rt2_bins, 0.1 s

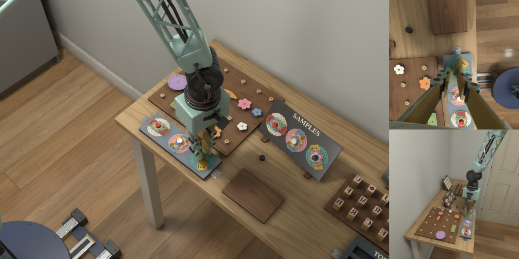R 632 -417 57, 1 1 -100, -98 22 -1, 20. Base. Camera 76 -903 1185, 43 40 -81, 67 -74 -1

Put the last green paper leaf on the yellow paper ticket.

0 126 127 127 128 127 127 232 128 128 128
